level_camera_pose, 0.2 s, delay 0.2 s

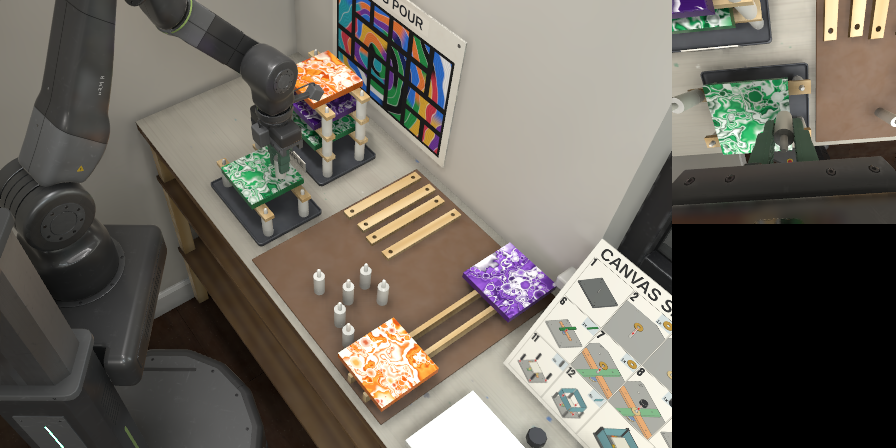R -109 964 933, 1 100 0, 59 -1 -81, 20. Base. Camera 1919, 0 78 63, 100 0 0
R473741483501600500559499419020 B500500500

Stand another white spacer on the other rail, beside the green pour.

R452738496500600500559500419000
